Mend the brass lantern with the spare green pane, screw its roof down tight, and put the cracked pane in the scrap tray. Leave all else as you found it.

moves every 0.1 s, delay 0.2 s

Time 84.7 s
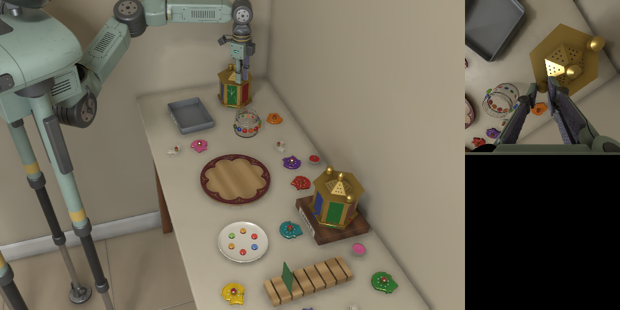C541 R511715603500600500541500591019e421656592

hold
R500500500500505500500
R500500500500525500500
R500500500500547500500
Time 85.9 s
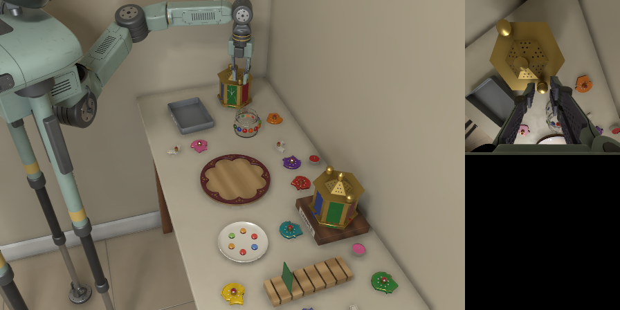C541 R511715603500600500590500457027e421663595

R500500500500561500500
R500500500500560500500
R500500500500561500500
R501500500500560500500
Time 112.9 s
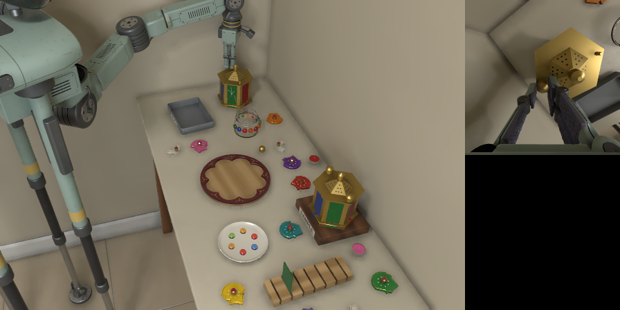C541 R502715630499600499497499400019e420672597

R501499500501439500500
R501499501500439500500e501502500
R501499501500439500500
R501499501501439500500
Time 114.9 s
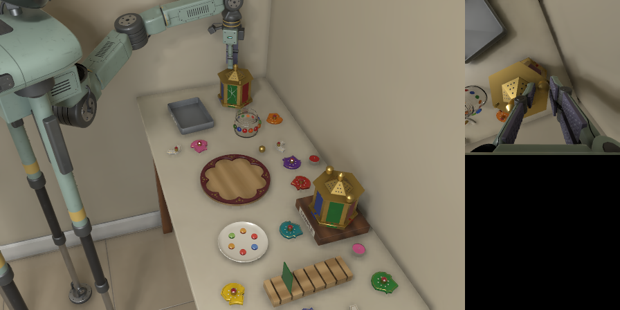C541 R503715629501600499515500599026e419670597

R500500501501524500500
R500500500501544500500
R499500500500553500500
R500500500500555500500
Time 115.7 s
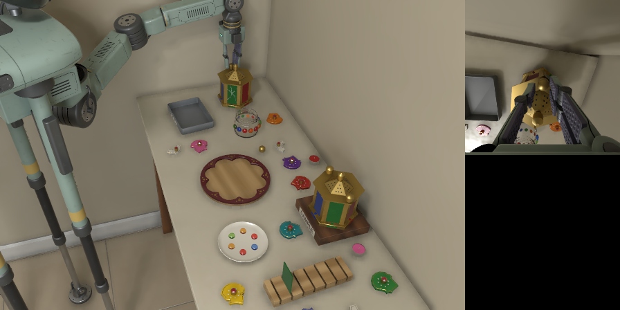C541 R503715629500600502597499525026e419670597

R499501503497557501500
R500500500497556501500e505506499
R500500499499557501500
R500500500500556500500
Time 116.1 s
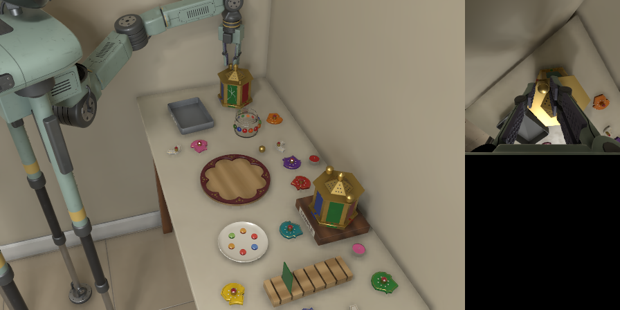C541 R503715630500600500584500445026e420672598

R501499500500556500500
R500500500500555500500
R500500500500557500500
R500500500500556500500
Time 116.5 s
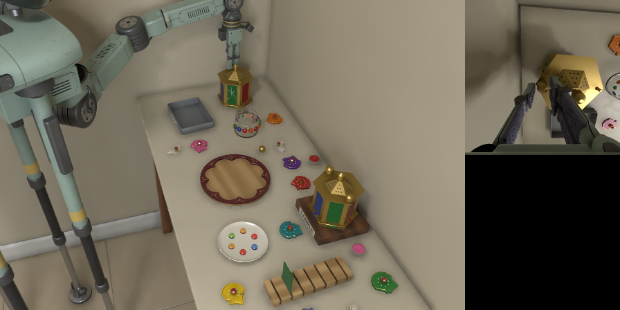C541 R503715630500600500516500401026e420672598

R501500500500555500500
R501500500500556500500
R500501500500556500500
R499501500500555500500
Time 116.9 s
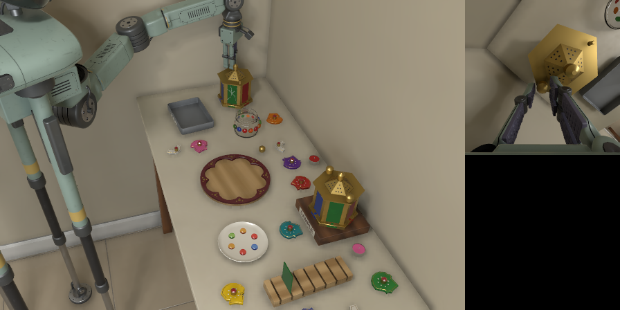C541 R503715630500600500437500422026e421672597

R499500500500556500500
R500500500501556500500
R500500500501555500500
R500500500500555500500
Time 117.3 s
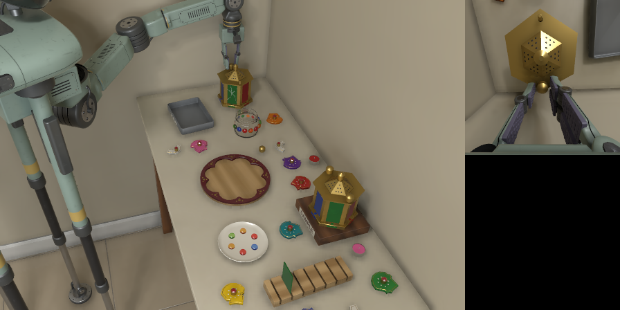C541 R503715630500600500400500494026e420673598

R500500499500557500500
R500500499500553500483
R500500500500532500500
R500500500500511500500
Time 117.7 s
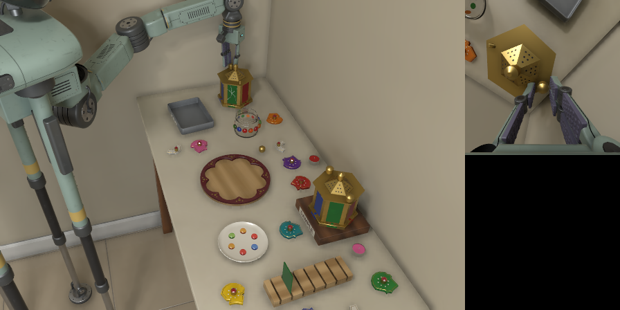C541 R503715629500600500428500569026e420673598

hold
hold
hold
hold
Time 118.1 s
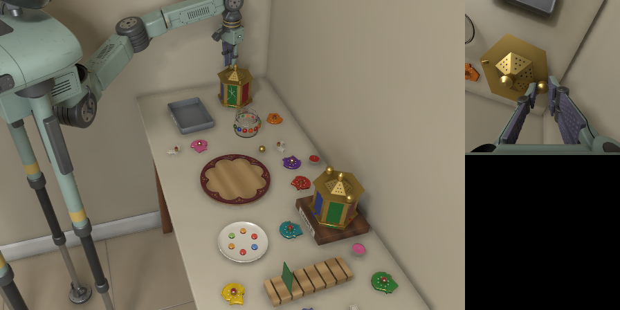C541 R503715630500600500435500576020e420673598

hold
R501500500500496500500
R501500500500475500500
R501500500500453500500
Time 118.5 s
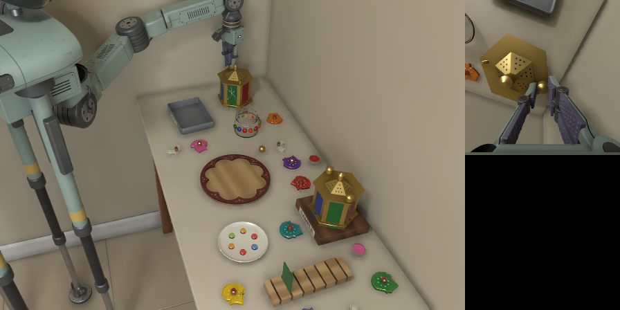C541 R503715630500600500433500574019e420673598

R500500500500441500500e502502501
R500500500500440500500
R500500500499440500500
R500500500499439500500
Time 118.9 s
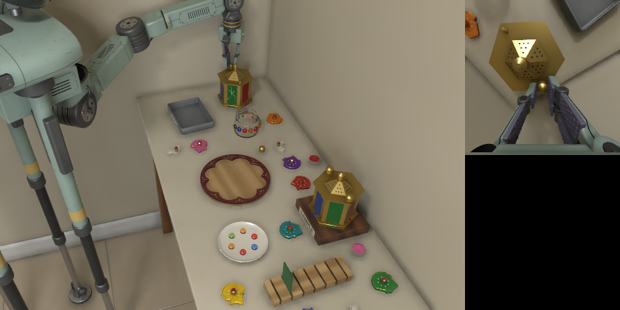C541 R503715630500600500400500506019e420673598

R500500500500440500500
R500500500500441500500
R500500500500440500500
R499500500500439500500
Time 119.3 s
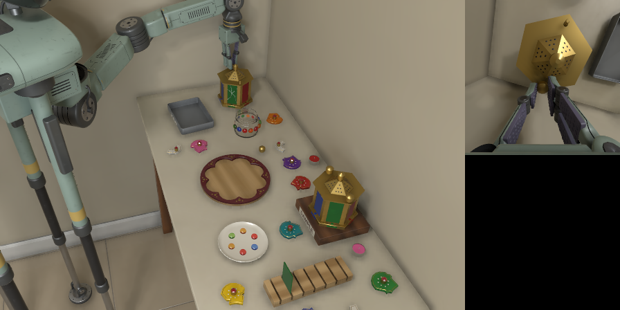C541 R503715630500600500434500425019e420673598

R499500500500440500500
R499500500499439500500
R499500500499439500500
R499500499499441500500
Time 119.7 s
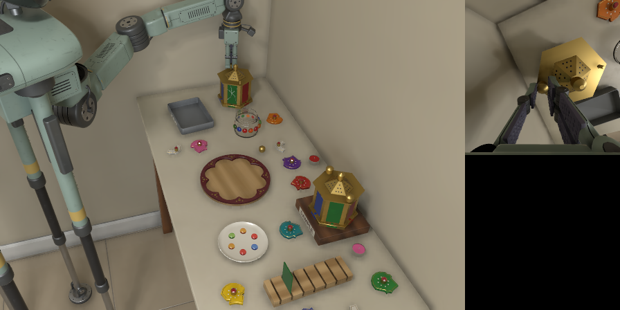C541 R503715630500600500519500402019e420672598

R499500499499440500500e501502501
R499500499499440500500
R499500499499440500500
R499500499499440500500
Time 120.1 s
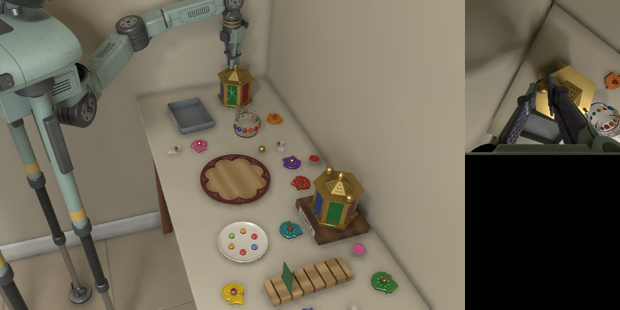C541 R503715630500600500588500453019e420672598

R500500499499440500500
R499500500498437497500
R498500500497438495500
R498500500498436496500
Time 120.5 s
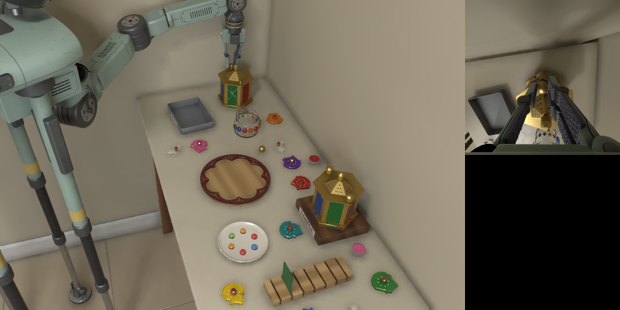C541 R503715629497600503593502537019e422670597

R498500500498438496500
R499499500499444499500
R499499501499465500500
R499500500500487500500
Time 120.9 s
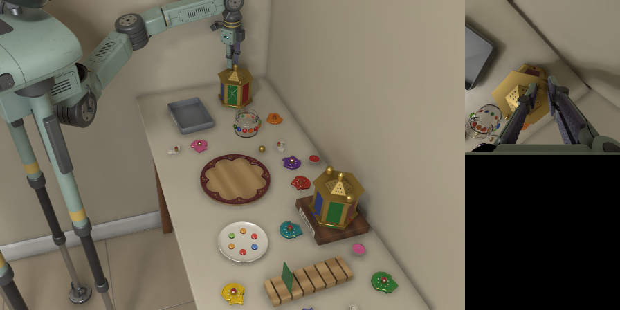C541 R503715629501600500529500596019e420670597

R499500500500497501500
hold
hold
R499500500500501500510
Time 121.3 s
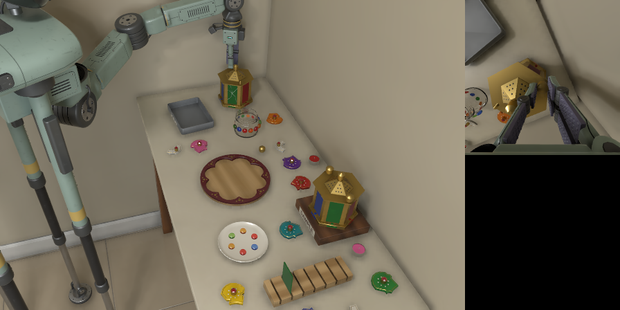C541 R503715629500600500517500599019e420670597

R499500500500501500508
hold
R500500500
R500500500500504500500
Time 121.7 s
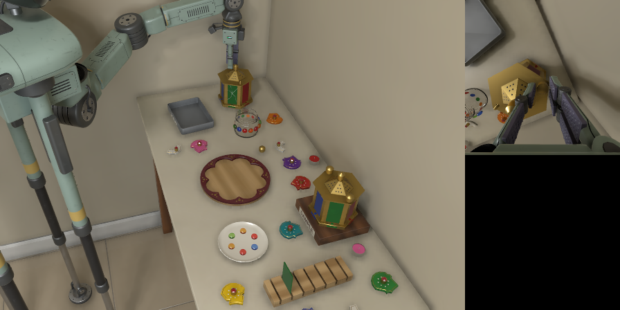C541 R503715629500600500518500598027e420670597

R501500500500525500500
R501500500500547500500
R501500500500557500500
R501500500500559500500e502505500
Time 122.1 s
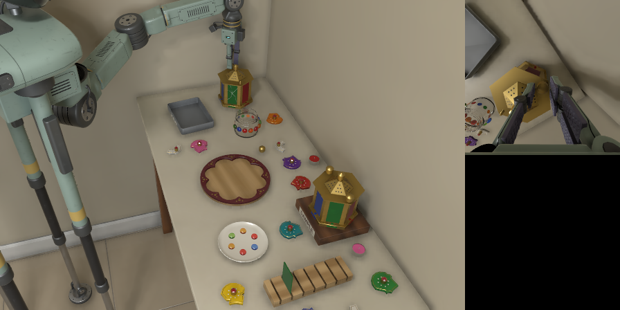C541 R503715629500600500552500586027e420670597

R500500500500560500500
R499501503499560501500
R499501503499561501500
R499500503498561501500
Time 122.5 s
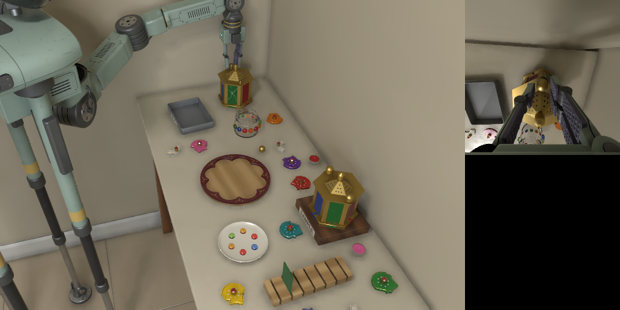C541 R503715629500600502599499514027e420671597

R499500501498562501500
R500500499499561500500
R500500500500561500500
R500500500500560500500
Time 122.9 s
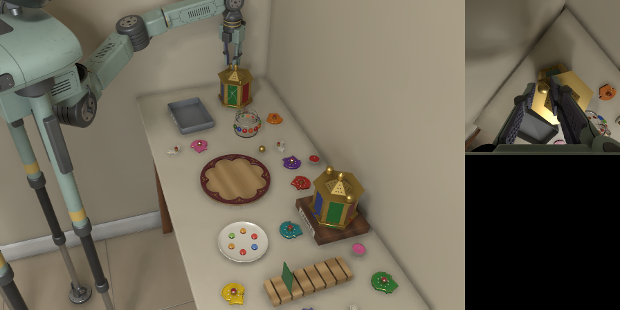C541 R503715629500600500572500431027e420672597

R501500500500561500500
R501500500500560500500
R500500500500560500500
R500500500500560500500
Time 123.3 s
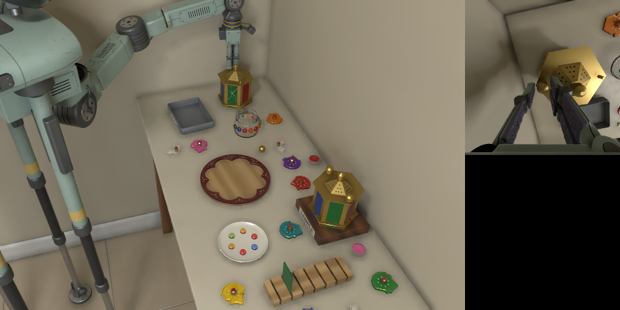C541 R503715629500600500490500400027e421672597

R500500500500559500500
R500500500500560500500
R500500500500560500500
R500501500500559500500
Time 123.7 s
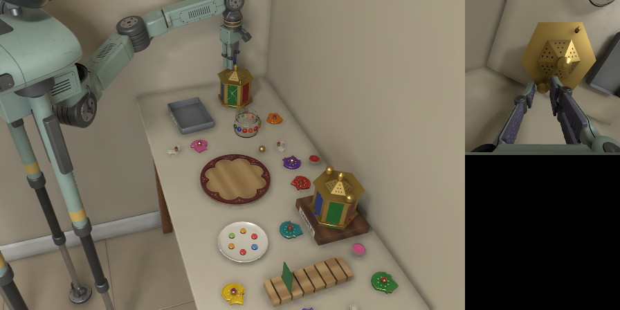C541 R503715629500600500416500446027e421672597

R500501500501560500500
R500500500501560500500
R500499500500559500500e501504500
R500500500500556500483
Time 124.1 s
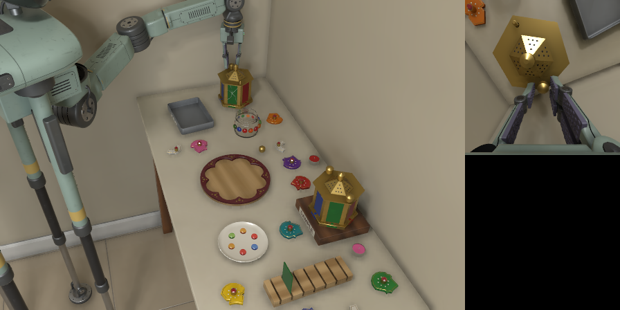C541 R503715629500600500405500532027e421672597

R500501500500535500500
hold
R500499500500502500500
hold
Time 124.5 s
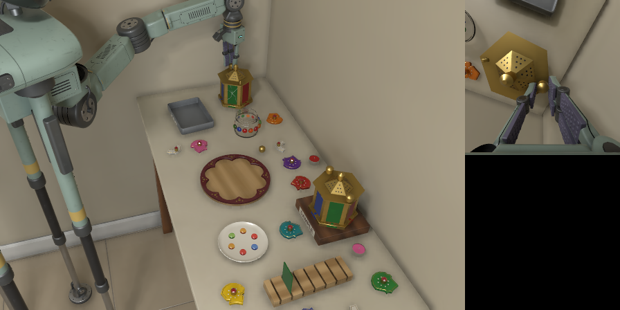C541 R503715629500600500435500576020e421674598

hold
hold
hold
R500499500500495500500
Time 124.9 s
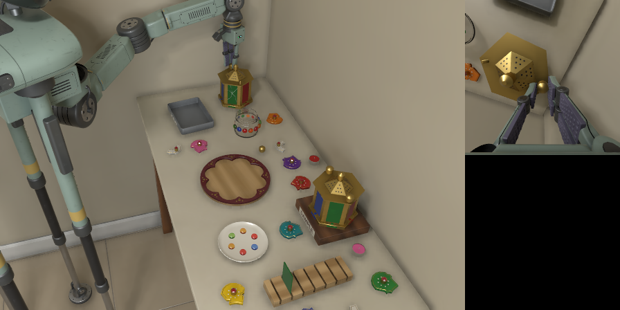C541 R503715629500600500435500576019e421674597

R500499500500475500500
R500499500500453500500
R500499500500441500500
R500499500500439500500
